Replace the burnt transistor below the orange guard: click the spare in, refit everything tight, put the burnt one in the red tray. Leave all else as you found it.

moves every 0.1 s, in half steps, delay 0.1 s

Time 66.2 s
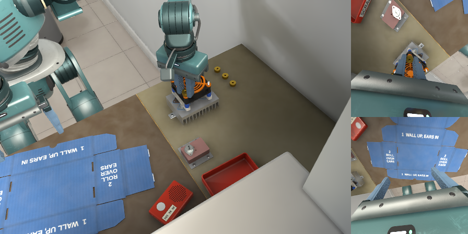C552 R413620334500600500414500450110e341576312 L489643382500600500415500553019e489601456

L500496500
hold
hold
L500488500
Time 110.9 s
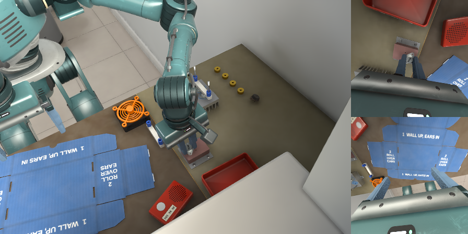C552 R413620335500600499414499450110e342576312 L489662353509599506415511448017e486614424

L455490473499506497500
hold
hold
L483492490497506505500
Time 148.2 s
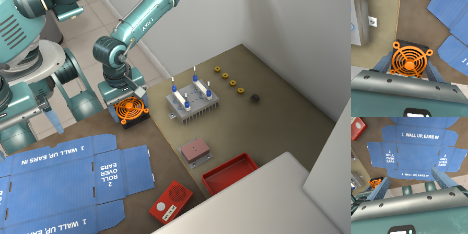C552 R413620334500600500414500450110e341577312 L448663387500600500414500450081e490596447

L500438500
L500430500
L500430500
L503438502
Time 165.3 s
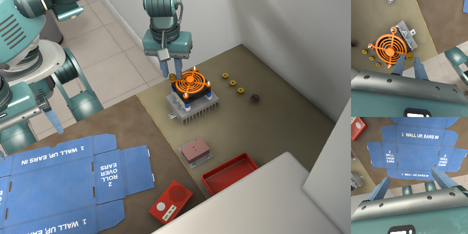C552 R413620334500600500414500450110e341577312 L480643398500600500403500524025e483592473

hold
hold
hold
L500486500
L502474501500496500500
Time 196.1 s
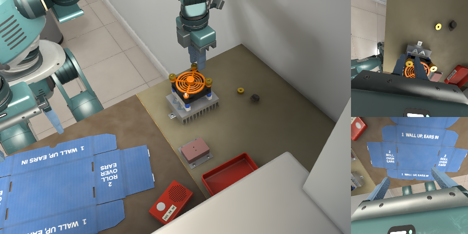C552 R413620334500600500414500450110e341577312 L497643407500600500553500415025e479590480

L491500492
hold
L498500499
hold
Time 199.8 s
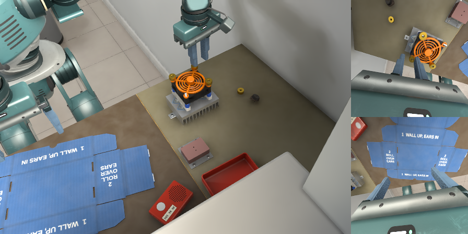C552 R413620334500600500414500450110e341577312 L500637405500600500425500434026e481591478

L598506491500430500500
L598518491500430500500
L581544493500428500500
L556570496501430498500
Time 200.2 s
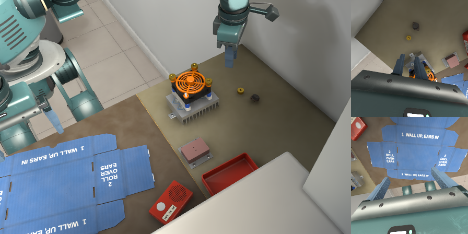C552 R413620334500600500414500450110e341577312 L521640404499600500471499404026e485595469

L532586498501430498500
L513588498500430500500
L503570499500430500500
L500542500500432500500
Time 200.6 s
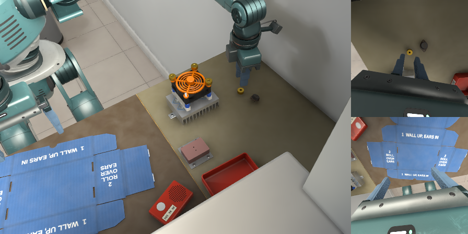C552 R413620334500600500414500450110e341577312 L527658403499600500525501403026e486599466

L500520500500454500500
hold
hold
hold
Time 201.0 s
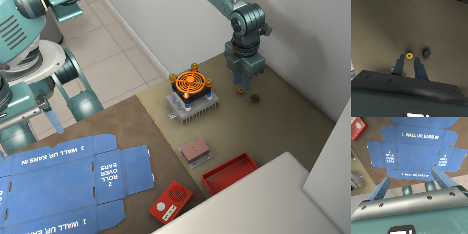C552 R413620334500600500414500450110e341577312 L527662403499600500550500413026e486601465

hold
hold
L499498502
hold
L500500500500498500500
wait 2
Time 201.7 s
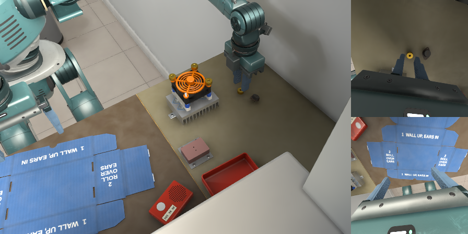C552 R413620334500600500414500450110e341577312 L527662403500600500550500413026e486600466

L500514500
L500526500
L501528498
L500524500
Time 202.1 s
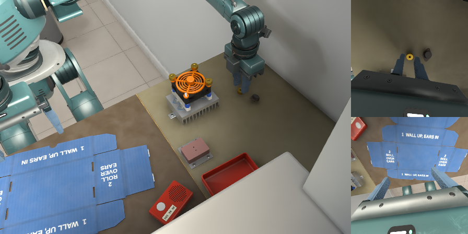C552 R413620334500600500414500450110e341577312 L527665403500600500550500413026e486601465

hold
L500504500
hold
L500500500500500500490
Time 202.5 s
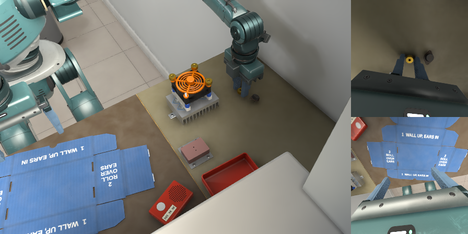C552 R413620334500600500414500450110e341577312 L527668403500600500550500413026e486602465

hold
hold
hold
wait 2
L500488500
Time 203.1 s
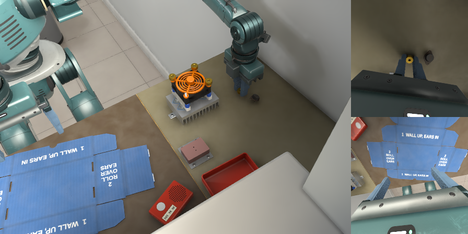C552 R413620334500600500414500450110e341577312 L527668403500600500550500413019e486602465

L500472500
L500448500501492498500
L498426499500482500500
L495410497500476500500
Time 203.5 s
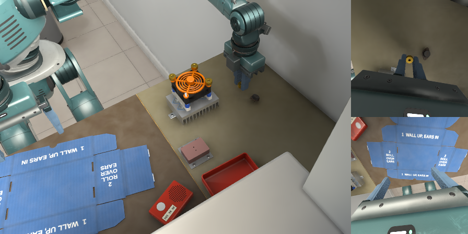C552 R413620334500600500414500450110e341577312 L527659403500600500554500416019e486600465

L487406495500476500500
L470418484500476500500e503484499
L449440472500476500500
L430468461500476500500
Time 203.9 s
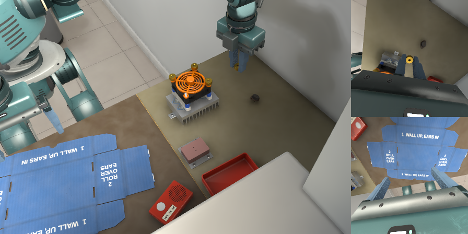C552 R413620335500600500414500450110e341577312 L522640400501600500569499427019e486597466

L416488454499476502500
L409496450499476502500
L412500452502476501500
L417502455502476501500
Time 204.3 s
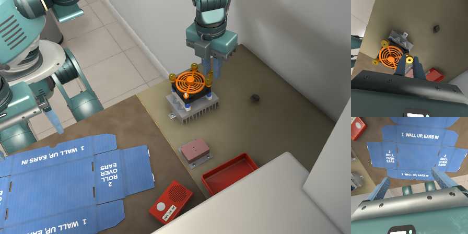C552 R413620335500600500414500450110e341577312 L503637390501600500581499441019e487598463

L430500461499476502500
L448500471499474502500
L468500483499476502500
L486500492500486500500
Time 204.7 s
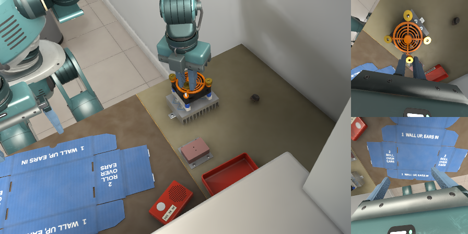C552 R413620334500600500414500450110e341577312 L490637383500600500591500458019e489600455

L497500498500496500500
hold
hold
L502506501
L503514499
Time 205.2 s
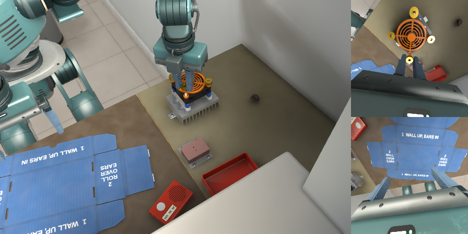C552 R413620334500600500414500450110e341577312 L489637382501600500592500461019e489601454

L503518499
L500520500
L500518500
L500514500500508500500
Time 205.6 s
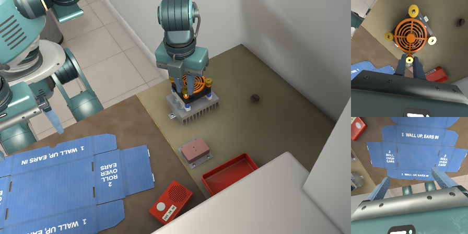C552 R413620334500600500414500450110e341577312 L489641382500600500592500461019e489602455

L500510500500546500500
L500506500500586500500e500494500
L503500499500602500500
L503500499500600500500
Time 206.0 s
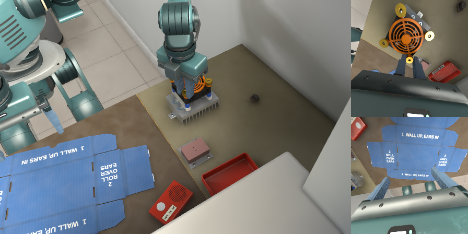C552 R413620334500600500414500450110e341577312 L489643382500600500574500433019e489601456

L503500499498562499500
hold
hold
hold
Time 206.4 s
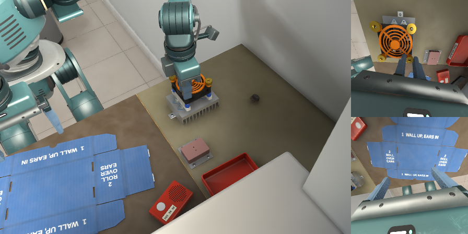C552 R413620335500600500414500450110e341577312 L489643382500600500534500406019e489601456

L503502499
L503504499
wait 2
L501502498501500498507
L500500496
L500500493
L501500494
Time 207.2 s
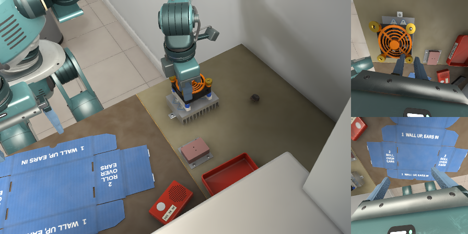C552 R413620334500600500414500450110e341577312 L489643382500600500534500406025e489601455

L512500500
L521500503
L522500502
L519500495
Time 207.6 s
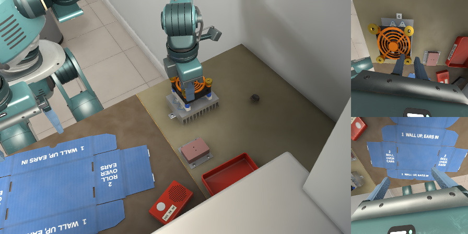C552 R413620335500600500414500450110e341577312 L491643382500600501534501406026e489601455

L517500487
L512500479
L507498474
L501498475
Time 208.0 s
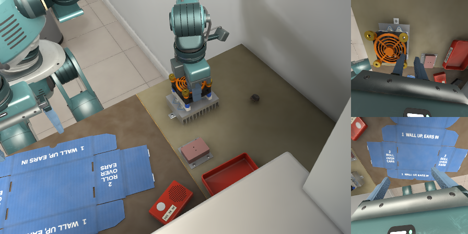C552 R413620335500600500414500450110e341577312 L495643380500600501534501406026e489602453

L495498481
L487500483
L471500482499498502500
L457500486
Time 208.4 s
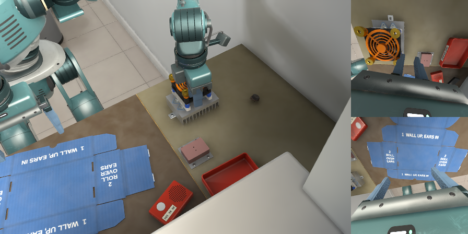C552 R413620334500600500414500450110e341577312 L495643376501600500534500406025e489603449

L465500493
L477500503
L484500511
L487500518
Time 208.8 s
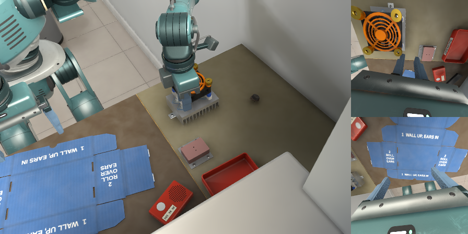C552 R413620334500600500414500450110e341577312 L488644374500600500534500406025e489604447

L491498523
L497498521
L505500519
L513500517
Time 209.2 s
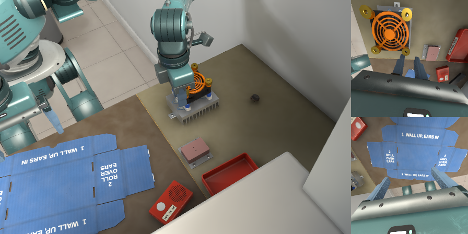C552 R413620334500600500414500450110e341577312 L485643378500600500534500406025e489603451

L530500516
L543500514
L534500506
L523500497
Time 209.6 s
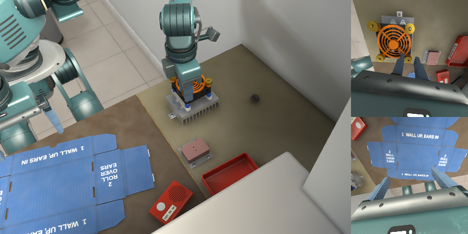C552 R413620335500600500414500450110e341577312 L489643381500600500535500406026e489602455

L517500487
L515500479
L510500471
L508500472
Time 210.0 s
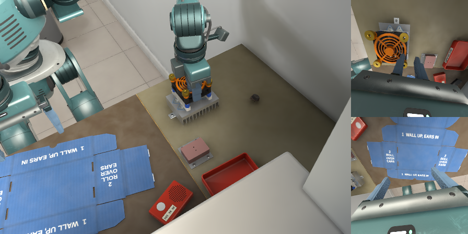C552 R413620335500600500414500450110e341577312 L494644380500600501534501406026e489602453

L499500478e503496479
L488500481e503494483
L473498484e501504487
L462500486
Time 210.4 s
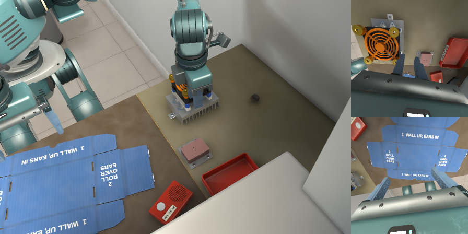C552 R413620334500600500414500450110e341577312 L494644375500600500535500406026e490603448

L466500494
L474500501
L482500510
L486500520
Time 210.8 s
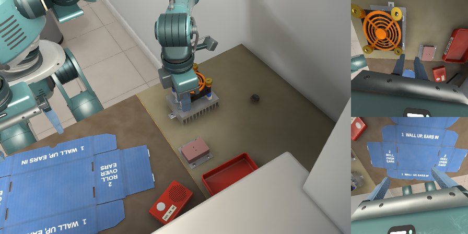C552 R413620334500600500414500450110e341577312 L487643374500600500534500406026e490604447

L490500524
L496500526
L505500522
L511500516
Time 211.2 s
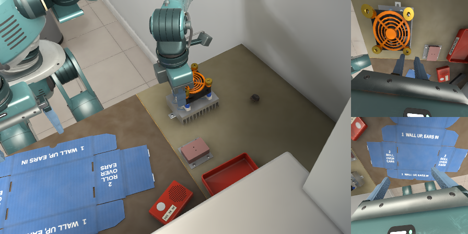C552 R413620334500600500414500450110e341577312 L485644378500600500535500406026e489603452

L518500513
L519502511
L512500507
hold
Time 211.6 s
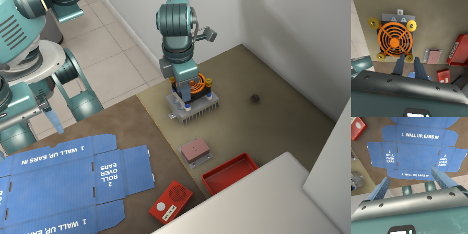C552 R413620334500600500414500450110e341577312 L488644381500600500534500406026e489601456

L500500500
hold
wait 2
L500500500500546500483
L500500500500592500500
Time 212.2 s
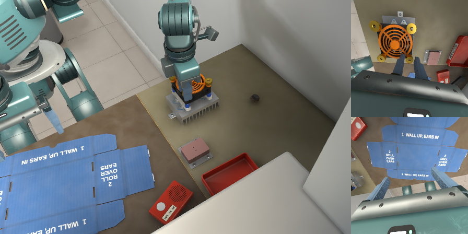C552 R413620334500600500414500450110e341577312 L489644382500600500534500406026e489601456

L500500500501606498500
L501500498501606498500
L501500498500606500500
L501500498498606499500
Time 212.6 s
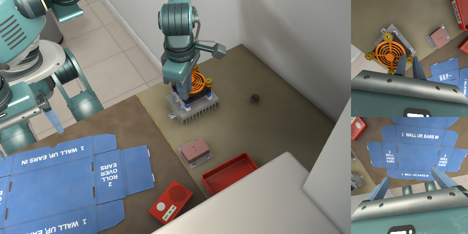C552 R413620335500600500414500450110e341577312 L489644382500600500452500412018e489602456

L501500498498606499500e500494500
L501500498500606500500
L501500498498606499500
L501500498498606499500
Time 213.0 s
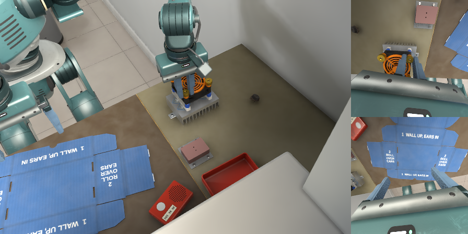C552 R413620335500600500414500450110e341577312 L489644382500600500406500465018e489601456

L499500497499606497500
L499500497499606497500
L499500497499606497500
L499500497498606499500
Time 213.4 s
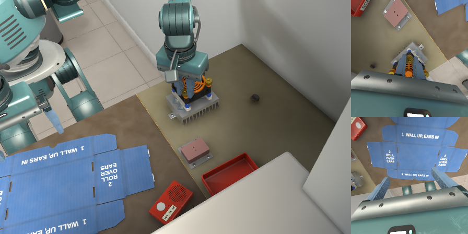C552 R413620335500600500414500450110e341577312 L489644382500600500415500552018e489601456

L499500497498608499500e501492503
L499500497498602499500
L499500497498578499500
L499500497498550499500
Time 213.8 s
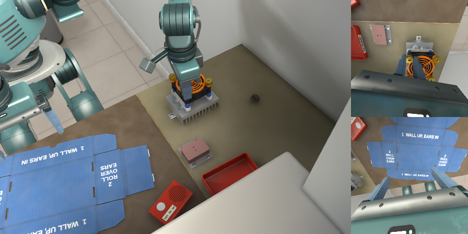C552 R413620334500600500414500450110e341577312 L489644382500600500475499597018e489601456

L499500497498538499500
L498500499498536499500
L498500499498536499500
L498500499498536499500
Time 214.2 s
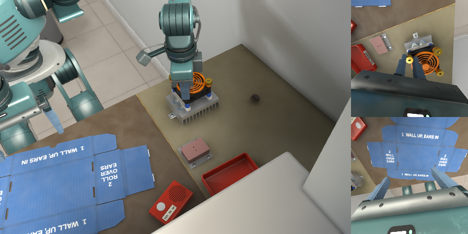C552 R413620334500600500414500450110e341577312 L489644382500600500505500600018e489601456

L498500499498536499500
L498500499500536500500
L498500499500536500500
L498500499500536500500
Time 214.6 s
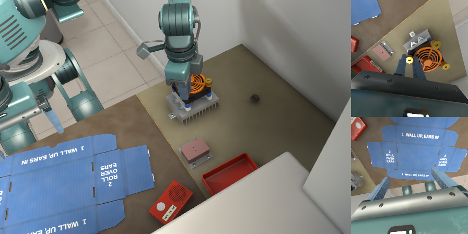C552 R413620334500600500414500450110e341577312 L489644382500600500528500596018e489601456

L498500499500536500500
L498500499500536500500
L500500500500498500500
hold
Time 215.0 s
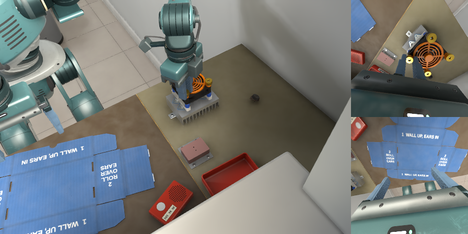C552 R413620335500600500414500450110e341577312 L489644382500600500552500585018e489601456

hold
hold
hold
L500500500500500500510
L500500500500500500508
